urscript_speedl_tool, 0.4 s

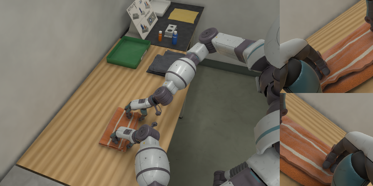R -34 1108 925, -20 98 4, -95 -21 22, 49, tips 21 20 153, 30 89 154, 6 89 155. L -96 1107 743, -18 98 10, 88 21 -42, 48, tips 22 -21 153, 30 -90 154, 6 -90 154. Base. Camera 1136, 0 70 71, 100 0 0

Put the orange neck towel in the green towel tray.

speedl(in_tool([-0.003, 0.014, 0.002, -0.09, 0.01, 0.00]), a=5) # right
rq_move(179) # right
set_thumb([0.001, 0.008, 0.000]) # right
set_index([0.000, -0.016, 0.000]) # right
set_middle([0.000, -0.017, 0.000]) # right
speedl(in_tool([-0.002, -0.015, 0.004, 0.08, 0.00, -0.02]), a=5) # left
rq_move(182) # left
set_thumb([0.000, -0.012, 0.000]) # left
set_index([0.000, 0.013, 0.000]) # left
set_middle([0.000, 0.016, 0.000]) # left
set_base([0.000, 0.000, 0.000])
